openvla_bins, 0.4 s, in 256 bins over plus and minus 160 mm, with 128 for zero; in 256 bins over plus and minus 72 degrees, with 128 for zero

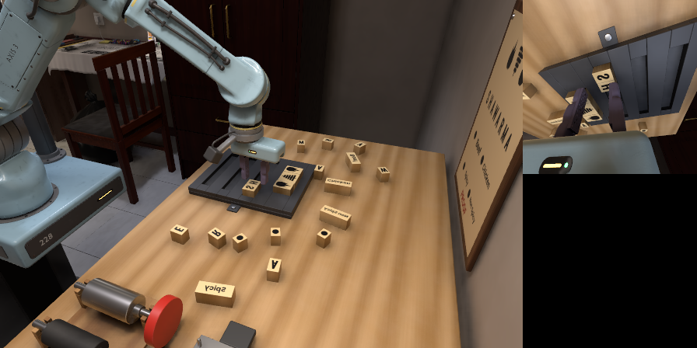R -29 -1 720, 1 84 54, -89 -24 39, 34. Base. Camera 449, -1 -84 -54

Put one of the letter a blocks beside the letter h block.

147 166 67 128 178 160 120 128 128 128
